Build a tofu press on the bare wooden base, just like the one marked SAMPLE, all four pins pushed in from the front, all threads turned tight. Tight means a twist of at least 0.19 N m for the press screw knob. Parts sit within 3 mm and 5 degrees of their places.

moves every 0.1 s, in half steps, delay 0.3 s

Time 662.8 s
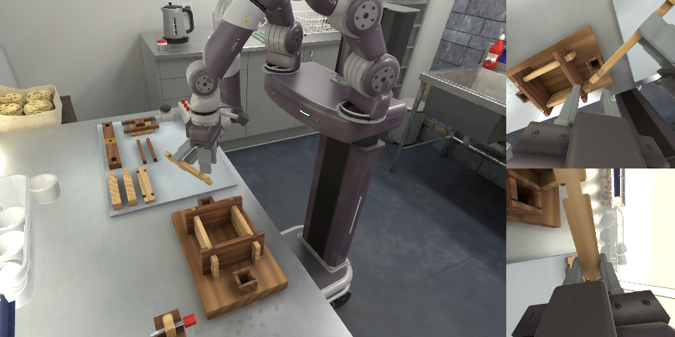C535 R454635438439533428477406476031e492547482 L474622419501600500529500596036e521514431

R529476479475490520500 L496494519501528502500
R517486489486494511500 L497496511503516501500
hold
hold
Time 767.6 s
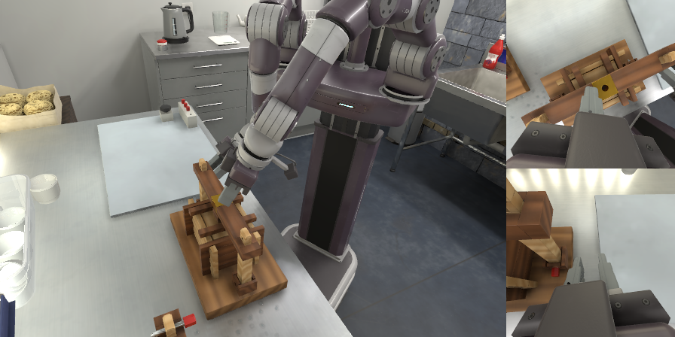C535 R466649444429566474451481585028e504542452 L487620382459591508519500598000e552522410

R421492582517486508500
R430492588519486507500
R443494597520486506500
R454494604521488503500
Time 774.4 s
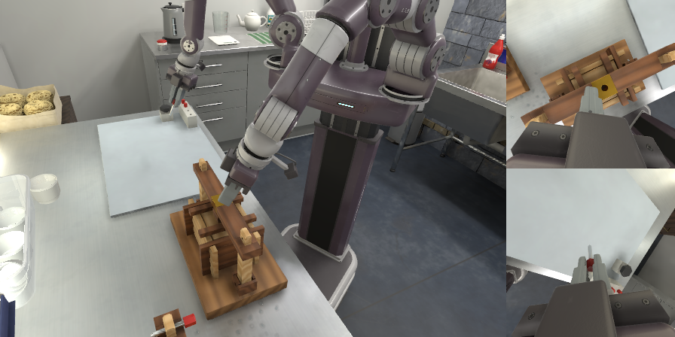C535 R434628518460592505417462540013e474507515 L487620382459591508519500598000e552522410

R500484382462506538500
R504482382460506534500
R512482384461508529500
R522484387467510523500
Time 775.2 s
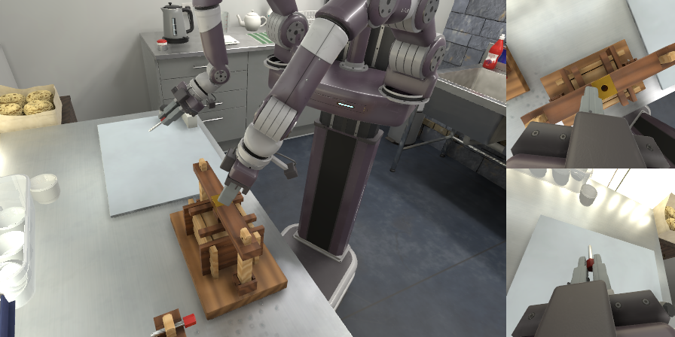C535 R437622471423561481447456573013e479517481 L487620382459591508519500598000e552522410

R580490429473514514500
R587490439472512515500
R595492448472508515500
R599496455470502516500
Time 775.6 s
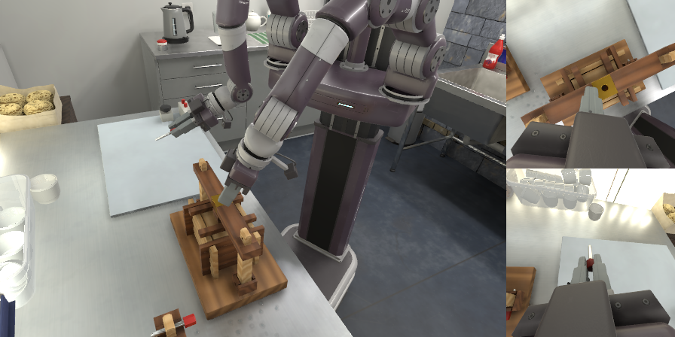C535 R450619452415549481462466586013e497522459 L487620382459591508519500598000e552522410

R600502456470498516500
R600508456470494516500
R591516453471490514500
R580522450473488510500
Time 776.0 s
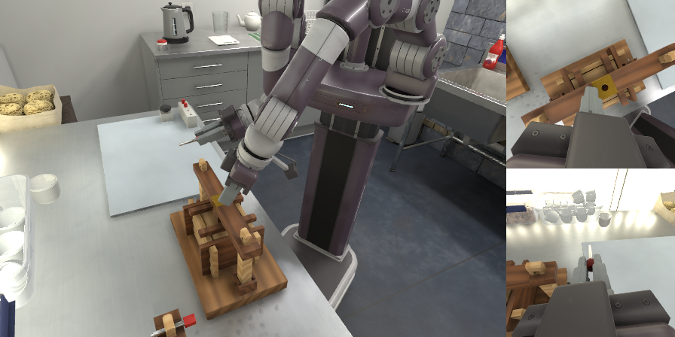C535 R471618442409533475468482593013e524531447 L488620382459591508519500598000e552522410

R560522456481490507500
R542518465486492504500
R521510480
Re492504547
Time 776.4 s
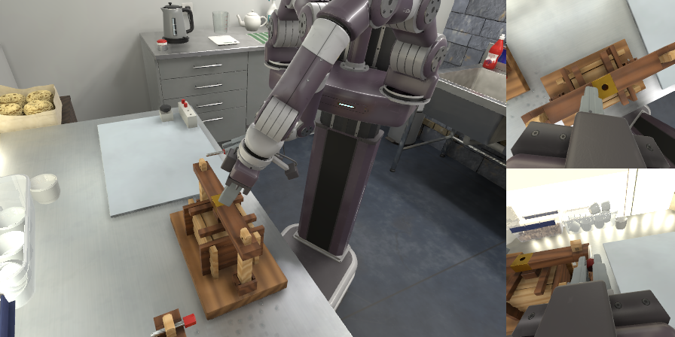C535 R488622432409519464463497593013e544543445 L488620382459591508519500598000e552522410

R501500502500498500500
hold
hold
R497502499498498501500 L499506503
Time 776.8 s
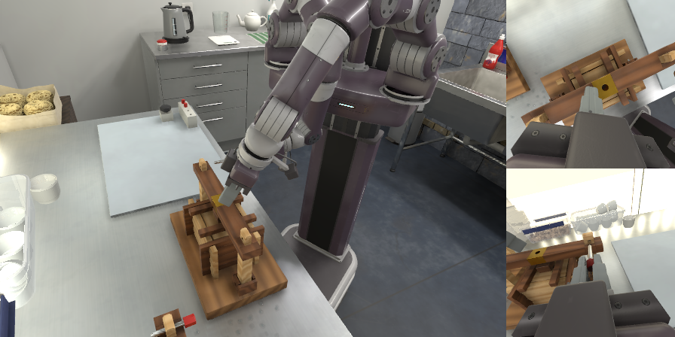C535 R491624429410518461461500592013e546545445 L488620382459591508519500598000e552522410

R493506500496494500500 L498518501
R486506497 L497524502
R480500494499498498500 L497524502500498500500
R476498492 L499514503
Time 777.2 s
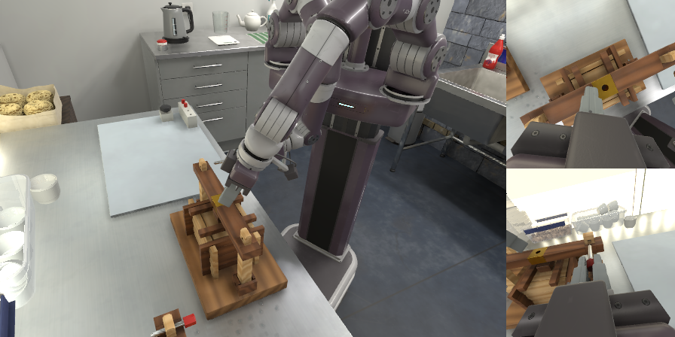C535 R490625429410517459458501591013e545547445 L487622382459591508519500598000e551523409

R476498492
R474500488
R470500486
R467498485
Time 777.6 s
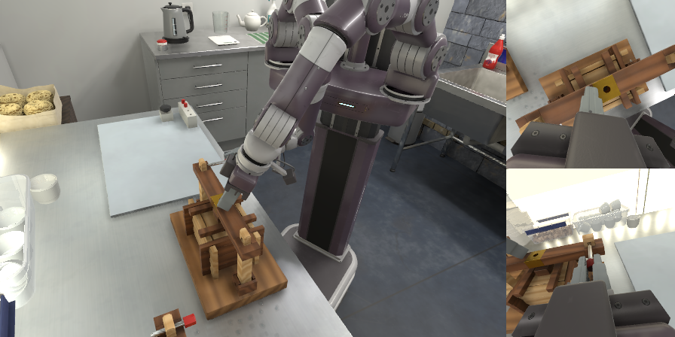C535 R486625427411517458458502591013e539547444 L487624382458590507518501598000e551525409

R464500484 L503516505
R462500484
R461500482
R464500484
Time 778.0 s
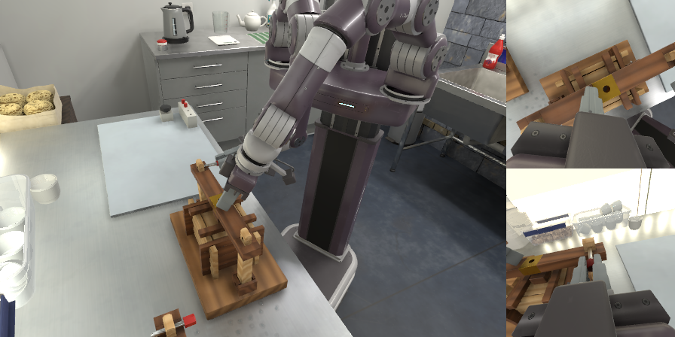C535 R480625424411517458458502591013e532546443 L486624382457590507518501598000e551525409

R472500489
R479500492499500503500
hold
hold
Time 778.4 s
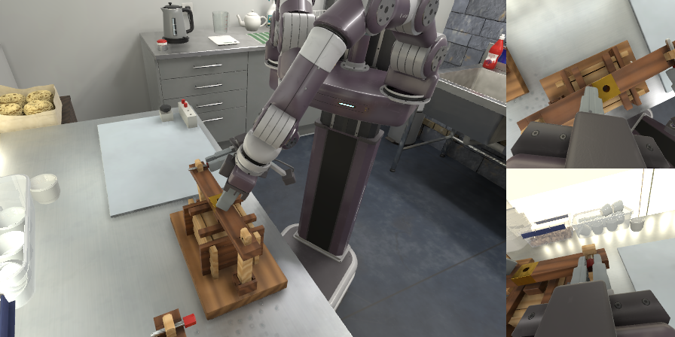C535 R475625422411518457457502590013e526546443 L486623382457590507518501598000e551525409

hold
R495500496 L508494505
R502500499 L508476505
R508500502 L502474499
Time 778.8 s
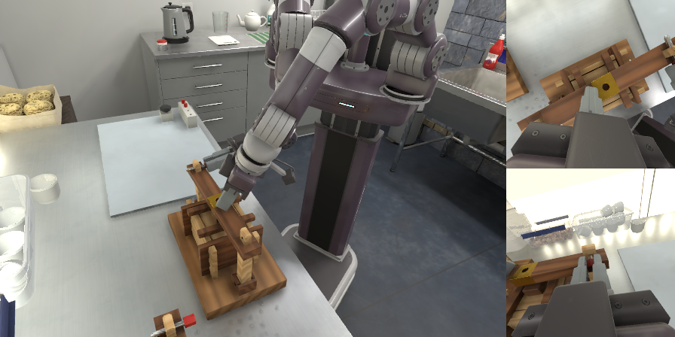C535 R474625422411517457457501590013e525547443 L486623382457590507518501598000e551525409

R515500505499500498515 L501488502
R513500506
hold
hold
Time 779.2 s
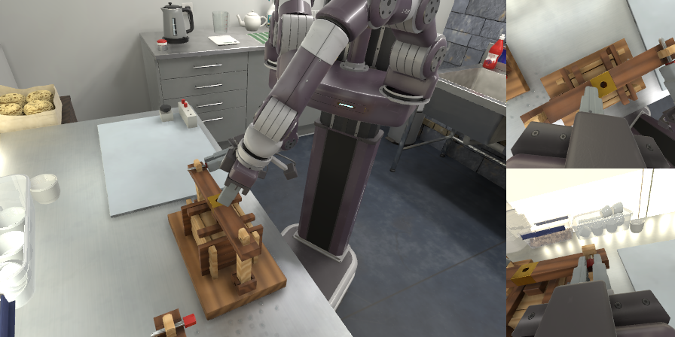C535 R475625422411516458458502591028e527547443 L487620382459591508518500598000e552522410

R502498503
R514496508
R528494515
R545490524 L503498501
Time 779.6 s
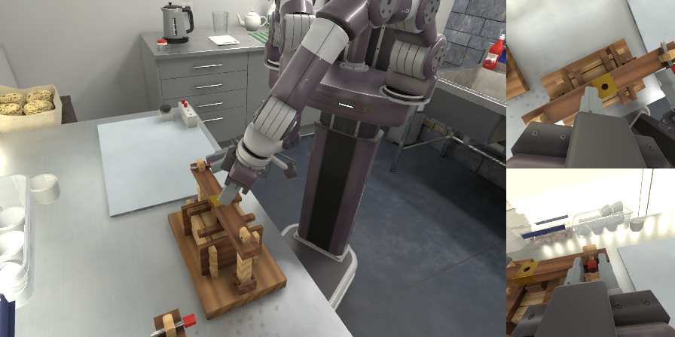C535 R476625423411517458458502591028e528547443 L487620382459591508518500598000e552522410

R550488530503500498500
R512486549518506487500
R465486564534512474500
R426492563538508470500
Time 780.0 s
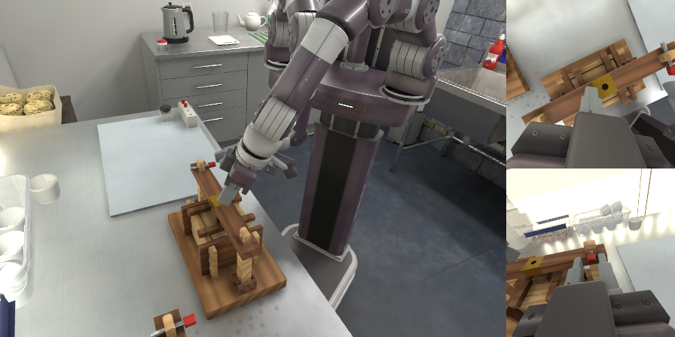C535 R484623427411518458457501590028e537544444 L487620382459591508518500598000e552522410

R402498551535502469500
R398504547527494471500
R403506549520486476500
R414510558516480481500
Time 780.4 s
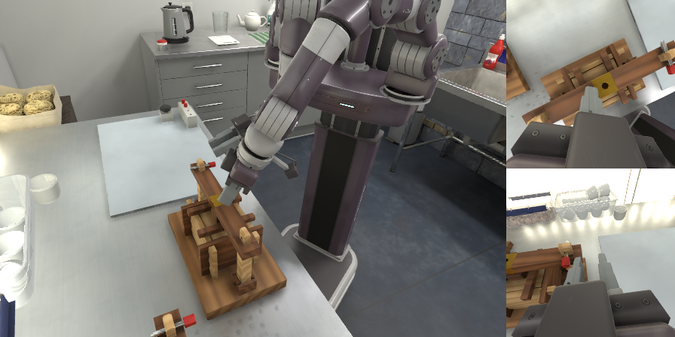C535 R471622439416545470460487591028e519527450 L487620382459591508518500598000e552522410

R420512569515476483500
R433514582517476485500
R446520595522480486500
R460524603532486483500
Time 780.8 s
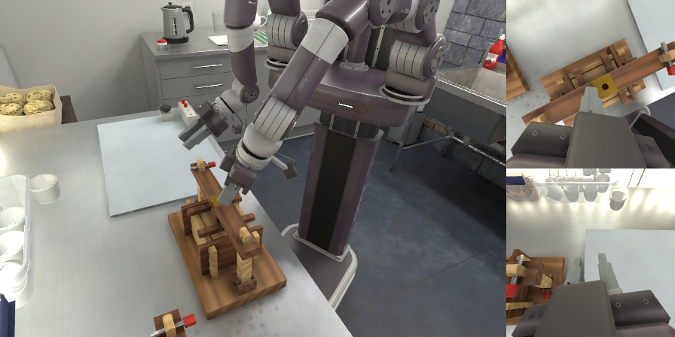C535 R451624450429562466445482582028e490519468 L487620382459591508518500598000e552522410

R470524611541492479500
R481524613543494478500
R487524614541494475500
R491524614535492473500
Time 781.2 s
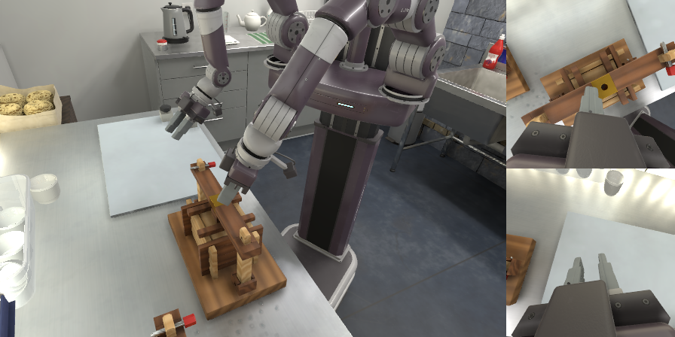C535 R441630472443578474433474569028e477515488 L487620382459591508518500598000e552522410

R494524615531492471500
R494522615527490471500
R497520613521488473500
R499518612517486475500
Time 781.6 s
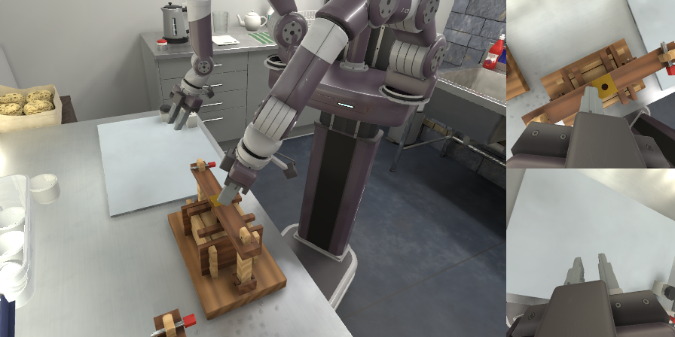C535 R439635497461592493423471557028e472514503 L487620382459591508518500598000e552522410

R496518611515484474500
R496518611513482475500
R494516612512482478500
R494514615520482478500
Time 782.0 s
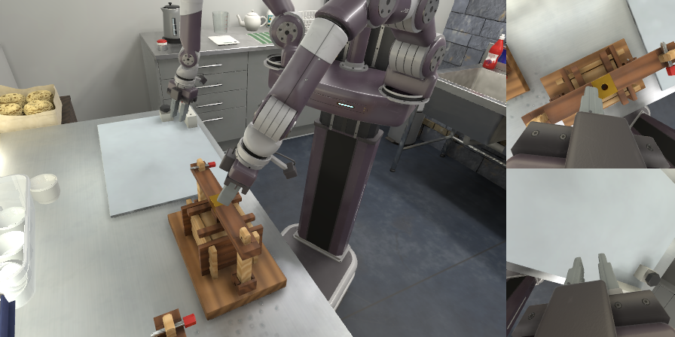C535 R437640521480598502412481544028e468516518 L487620382459591508518500598000e552522410

R494512615529482479500
R494512615541484479500
R491510610549484481500
R490508605555484482500
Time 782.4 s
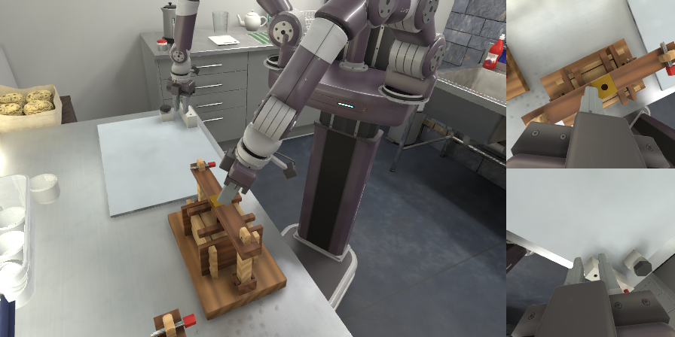C535 R436644545495599513404492528028e467523529 L487620382459591507518500598000e552522410

R490506598554486485500
R489504577545490489500
R493502554534492490500
R498500527520496495500
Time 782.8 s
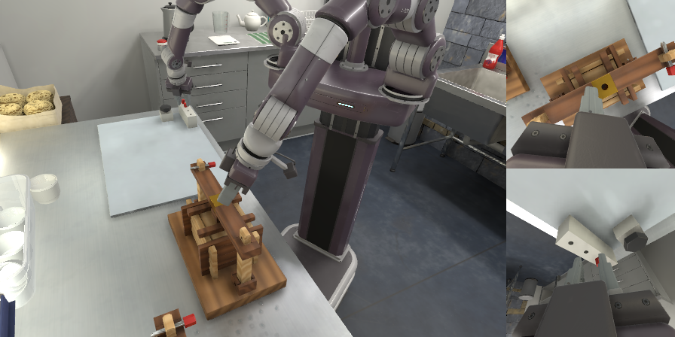C535 R434647569505588548401498514028e465536530 L487620382459591508518500598000e552522410

hold
hold
hold
hold
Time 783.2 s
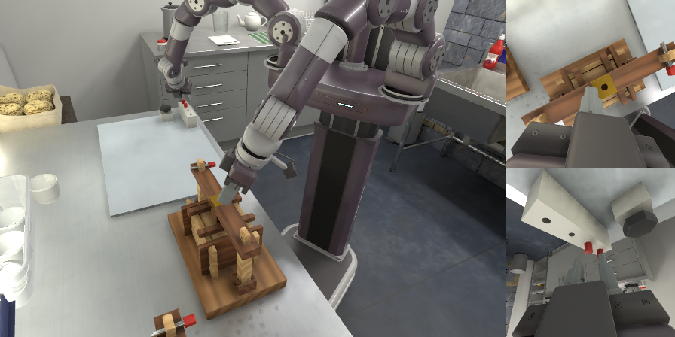C535 R433647577508579561401501510028e464542530 L487620382459591508518500598000e552522410

hold
R502500499
hold
R503500501
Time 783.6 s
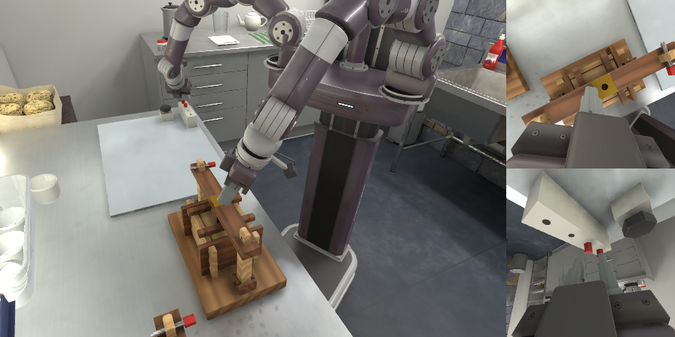C535 R433647576507579562401501511028e464542530 L487620382459591508518500598000e552522410

hold
hold
hold
R504504502
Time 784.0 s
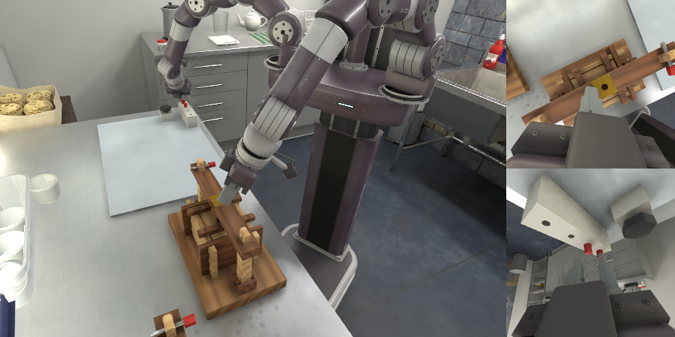C535 R433647576507579561401501511028e464543530 L487620382459591508518500598000e552522410

R507512503
R507520503498498501500
R504524502
R503520501
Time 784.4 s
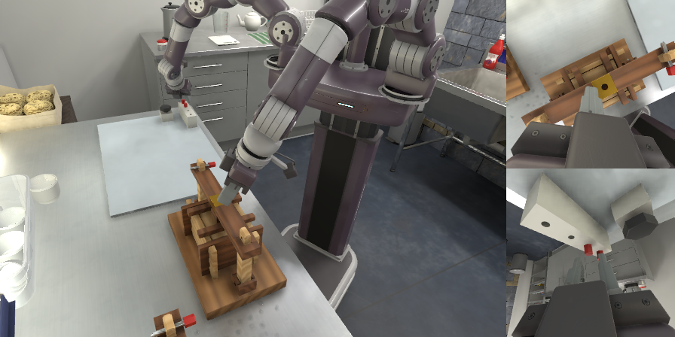C535 R434649576507579561401501511028e464544530 L487620382459591508518500598000e552522410

R503514501
R503506501
hold
R503500501500500500472
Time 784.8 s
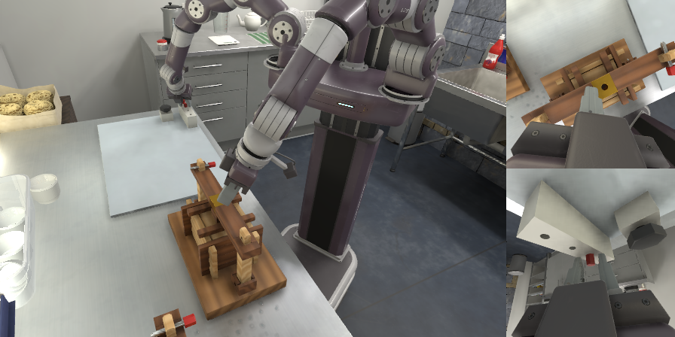C535 R434654577507579561400501510028e463548531 L487620382459591508518500598000e552522410

hold
hold
hold
hold
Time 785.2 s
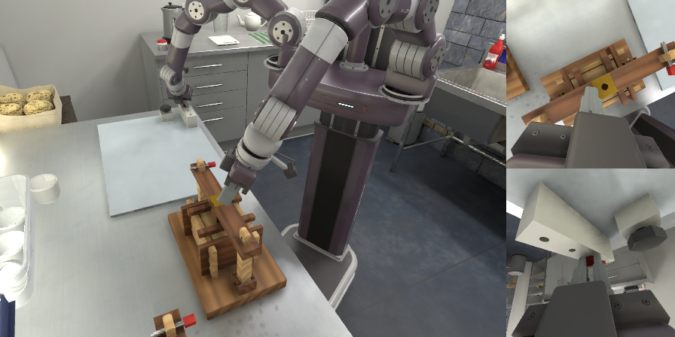C535 R434654577506579561400501510013e463548531 L487620382459591508518500598000e552522410

R503500501500500500500
hold
hold
Re490496504 Le500502500
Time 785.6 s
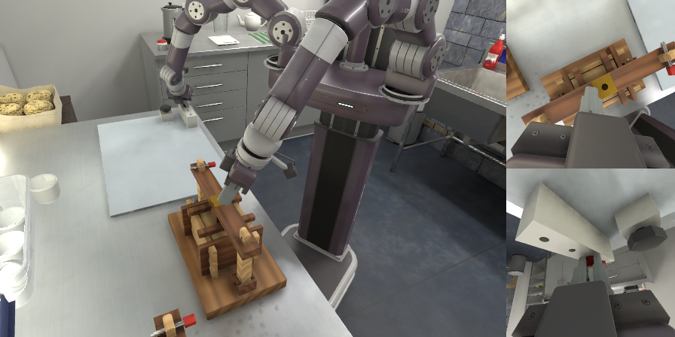C535 R434654577506579561400501510013e463548531 L487620382459591508518500598000e552522410

Re483492506 Le500504500
Re481490507 Le500504500
Re481492507 Le500504500
hold
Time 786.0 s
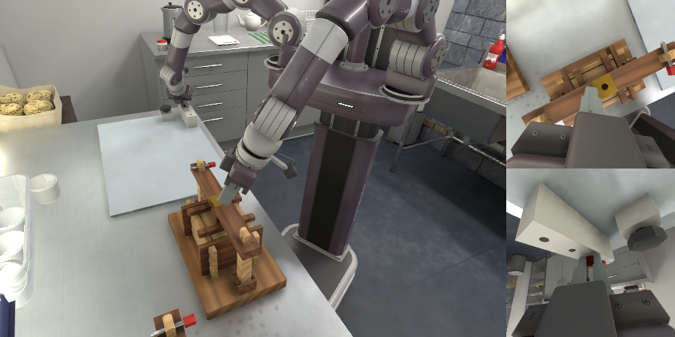C535 R434654577506579561400500510013e462547531 L487620382459591508518500598000e552522410

R503496501 L503498498499498498500
R504484500 L507498489500490496500
R504468500 L511500476500480496500
R504454500 L516500464500472493500
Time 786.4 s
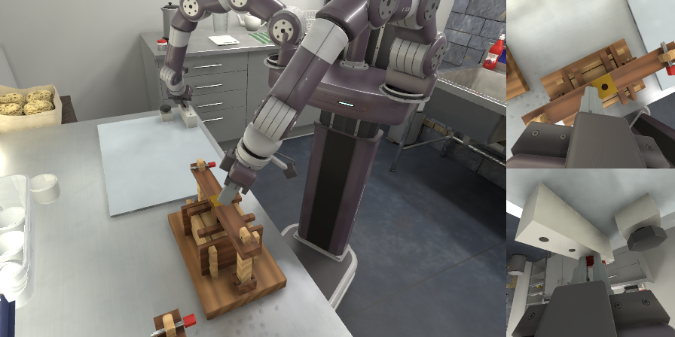C535 R434654577506579561400501510013e459546532 L487620382459591507517500598000e552522410

R504444500 L518500461499468491500
R503442501 L515500467499474491500
R503446489492502503500 L511500479499482494500
R504456457472506508500 L505498490
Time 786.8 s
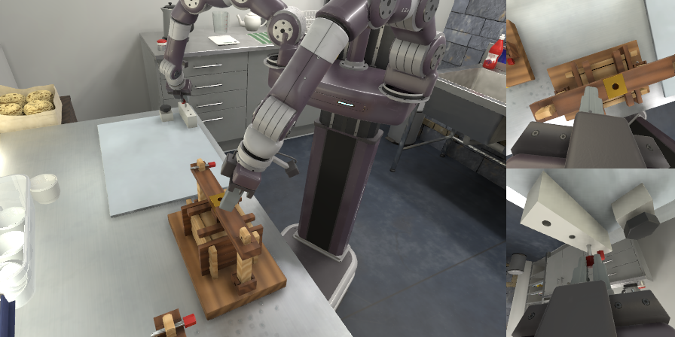C535 R434645577506579561400500509013e461537531 L489620375463593500499499600000e552522408

R504466427454510512500
R503476411447512517500
R502484405448512518500
R500490394450514522500
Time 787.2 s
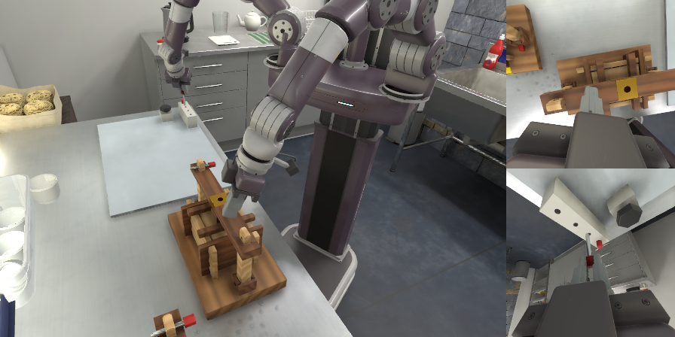C535 R434636568504589546401497514013e465523531 L490621372466594497490500600000e552522408

R497496386454516524500 L503498501
R499500385466516526500
R500502387480518524500
R500504387488516526500
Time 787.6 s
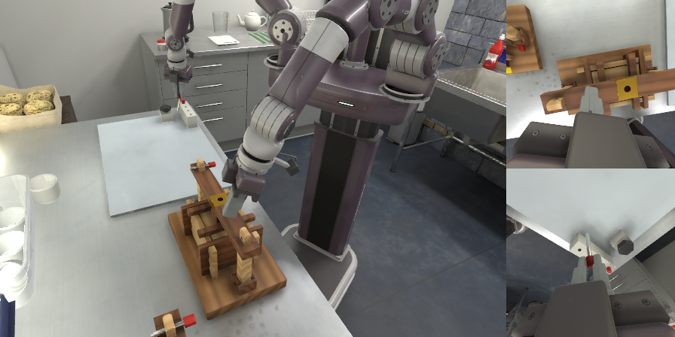C535 R434633545492599512404489527013e468513529 L490621372466594497491500600000e552522408

R502508386489516528500
R503510380487514529500
R502510383484510531500
R503512385481508533500
